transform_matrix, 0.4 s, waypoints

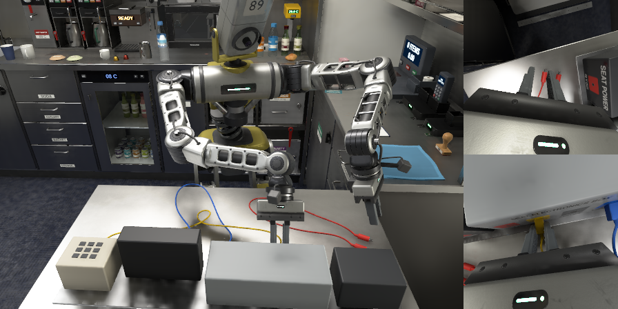R 620 21 42, 55 -11 -83, -20 -98 0, 15. L 572 283 74, 22 26 -94, 78 -62 0, 26. Base. Camera 1203 -165 676, -85 11 -52, 13 99 -1
right matrix: 0.811 -0.197 0.550 0.620 -0.166 -0.980 -0.107 0.021 0.560 -0.004 -0.828 0.042; gripper: 0.015
left matrix: 0.585 0.781 0.216 0.572 0.735 -0.624 0.264 0.283 0.342 0.004 -0.940 0.074; gripper: 0.026
base: 0.000 0.000 0.000

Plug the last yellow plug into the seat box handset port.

right matrix: 0.810 -0.197 0.552 0.619 -0.165 -0.980 -0.107 0.021 0.562 -0.005 -0.827 0.042; gripper: 0.029
left matrix: 0.585 0.781 0.217 0.572 0.735 -0.624 0.264 0.283 0.342 0.005 -0.940 0.074
